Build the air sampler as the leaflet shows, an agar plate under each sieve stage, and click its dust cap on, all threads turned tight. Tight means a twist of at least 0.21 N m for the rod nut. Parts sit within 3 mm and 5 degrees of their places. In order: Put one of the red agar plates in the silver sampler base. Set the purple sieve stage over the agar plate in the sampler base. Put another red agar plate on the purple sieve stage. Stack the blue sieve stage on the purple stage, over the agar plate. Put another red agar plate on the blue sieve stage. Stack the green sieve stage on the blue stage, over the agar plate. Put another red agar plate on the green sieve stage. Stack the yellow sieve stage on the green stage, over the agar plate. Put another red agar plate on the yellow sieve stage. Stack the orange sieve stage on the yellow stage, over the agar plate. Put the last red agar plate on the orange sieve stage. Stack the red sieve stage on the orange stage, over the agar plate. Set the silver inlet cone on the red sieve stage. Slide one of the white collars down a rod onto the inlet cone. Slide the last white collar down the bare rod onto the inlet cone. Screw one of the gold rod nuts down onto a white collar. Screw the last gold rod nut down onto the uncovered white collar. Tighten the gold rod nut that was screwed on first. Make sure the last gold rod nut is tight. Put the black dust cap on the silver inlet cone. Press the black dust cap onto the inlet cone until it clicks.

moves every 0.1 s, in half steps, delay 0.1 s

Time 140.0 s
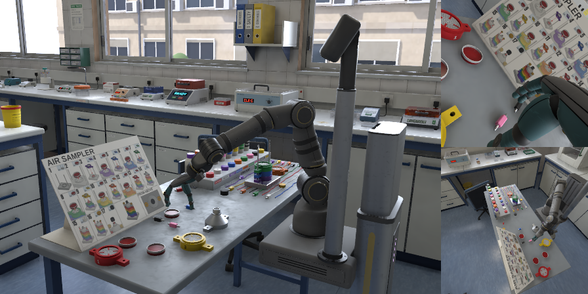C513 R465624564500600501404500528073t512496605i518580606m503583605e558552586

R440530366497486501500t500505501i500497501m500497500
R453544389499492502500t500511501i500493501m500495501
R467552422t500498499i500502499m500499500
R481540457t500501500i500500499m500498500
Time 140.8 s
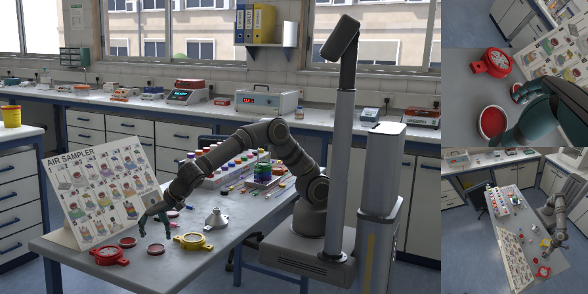C513 R454634537500600500402500520067t512500605i518579605m503579605e542563577

hold
hold
R502498505
hold
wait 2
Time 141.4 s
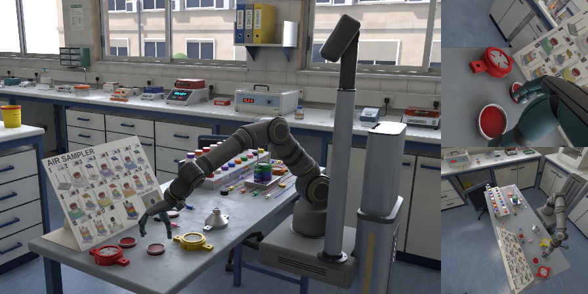C513 R454634537500600500402500520069t512499605i518580606m503580605e542562577

hold
R499514502
R497530501
R497544501
R498546499
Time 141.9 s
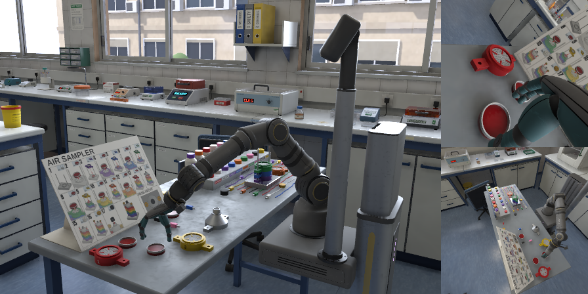C513 R453638537500600500402500520069t512499605i518580606m503580605e541564576

R499538502
R501528503
R501514503
hold
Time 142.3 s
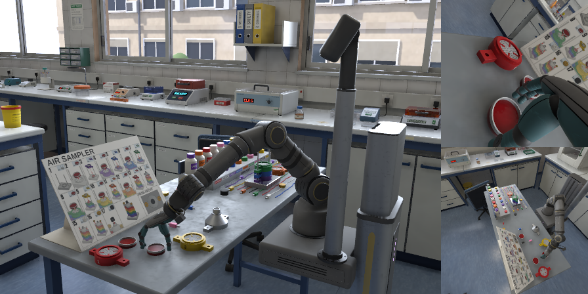C513 R453644537500600500402500520069t512499605i518580606m503580605e539565575

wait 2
Rt500504500i500496500m500495500
hold
Ri500496500m500495500
Rt500503500i500496500m500495500
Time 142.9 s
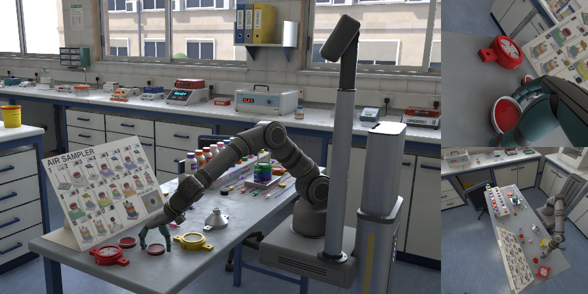C513 R453644537500600500402500520063t513501605i518577606m503577605e539565575

Rt500503500i500496500m500495500
Rt500503500i500496500m500495500
Rt500503500i500496500m500495500
Rt500503500i500496500m500495500
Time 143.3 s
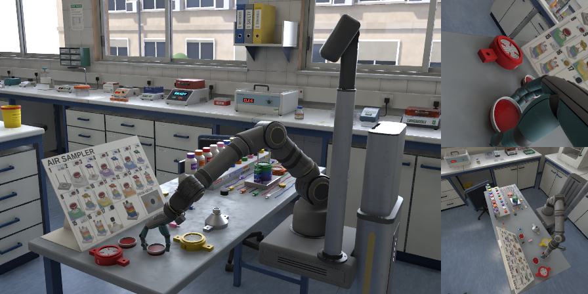C513 R453644537500600500402500520053t513505605i518572606m503570605e539565575

Rt500499500i500496500m500499500
Ri500496500
Rt500502500i500500499m500499500
Rt500508500i500498500m500497500
Rt501512500i500496500m500496499
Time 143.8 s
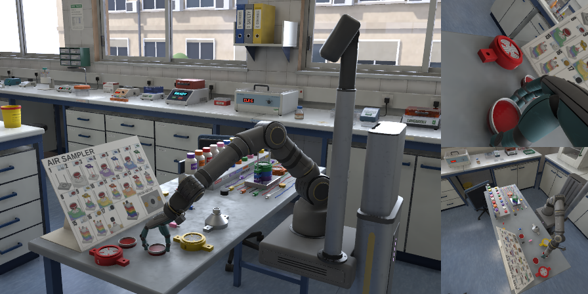C513 R453644537500600500402500520052t513504605i518569605m503568606e539565575

Rt501512500i500494500m500496499
R501486504t500511499i500493499m500494499
R499464508
R495434526
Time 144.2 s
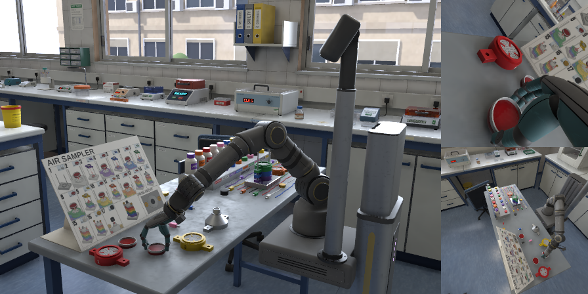C513 R453643537500600500402500520049t513506605i518568605m503568605e539565575

R488412551
R481406582
R478416609
R480432627
